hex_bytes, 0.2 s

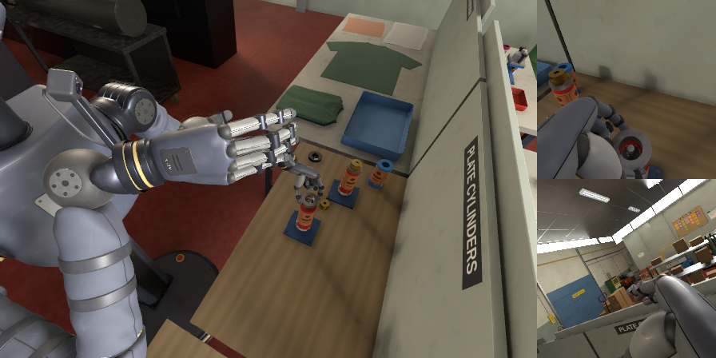R -16 220 280, 63 18 76, 76 -38 -53, 96, tips 15 -12 123, 21 106 124, 4 106 125, -13 107 122, -28 104 102. L 155 703 472, 14 84 -52, -97 0 -25, 33, tips 15 -13 125, 15 -78 125, 6 -45 63, -10 -42 56, -22 -41 51. Base. Camera 918, 2 79 62, 100 -2 0

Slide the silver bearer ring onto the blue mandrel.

8008008008008008000008008008008008008008008008008008008008008008007DB7EF83C7FD80E7FDCF6800800800800800800800800800800800800800800800800800800
